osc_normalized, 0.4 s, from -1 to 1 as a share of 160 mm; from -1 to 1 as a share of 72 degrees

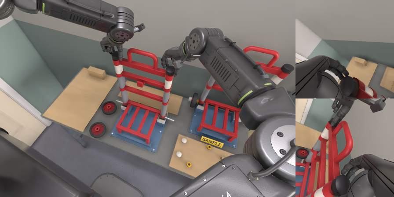R 581 -98 457, 0 -1 -100, 47 88 -1, 45, tips 13 10 104, 20 68 105, 5 68 105, -8 34 55, -18 32 50. L 555 134 457, 0 0 -100, -32 -95 0, 44, tips 12 -11 104, 20 -68 106, 6 -68 105, -8 -34 55, -18 -33 50. Base. Camera 162 -223 890, 50 27 -83, 47 -88 0

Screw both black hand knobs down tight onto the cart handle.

[-0.004, -0.002, -0.002, 0.000, 0.001, -0.014, 0.06, -0.001, 0.035, 0.000, 0.000, -0.030, 0.000, 0.000, -0.031, 0.000, 0.000, 0.000, 0.000, 0.000, 0.000, 0.000, -0.004, -0.001, 0.002, 0.000, 0.001, -0.007, 0.07, 0.000, -0.033, 0.000, -0.003, 0.039, 0.000, 0.000, 0.029, 0.000, 0.000, 0.000, 0.000, 0.000, 0.000, 0.000, 0.000, 0.000, 0.000]
